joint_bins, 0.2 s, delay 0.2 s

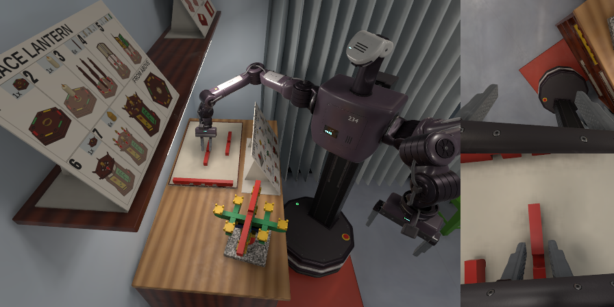R joints 91 98 -105 82 -61 22 -143, 380 -586 871, 32 27 -91, 65 -76 0, 30. L joints 158 36 -148 94 -83 48 123, 457 306 1179, 0 1 -100, 0 -100 -1, 110. Torso joints 710. Base. Camera 978 246 1806, -49 -53 -69, -71 70 -3

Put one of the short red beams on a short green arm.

125 126 123 126 136 130 130 71 128 128 128 128 128 128 128 255 128 128 128 128
